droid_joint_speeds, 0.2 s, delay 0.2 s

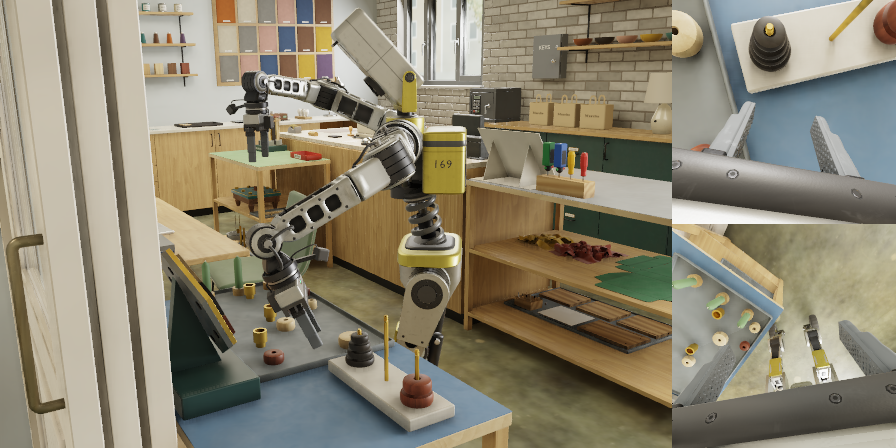R joints 113 13 -93 75 -68 98 -117, 465 -23 1183, 0 0 -100, 0 -100 0, 110. L joints 68 99 -97 72 97 -88 -14, 154 646 924, -41 -11 -91, -26 97 0, 60. Torso joints 473. Base. Camera -126 1788 1417, 19 -95 -23, -98 -19 -3

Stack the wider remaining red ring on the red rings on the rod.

[0.00, 0.00, 0.00, 0.00, 0.00, 0.00, 0.00, 0.00, -0.02, -0.45, 0.09, -0.02, 0.01, -0.02, 0.44, 0.45, 0.000, 0.000, 0.000, 0.00]
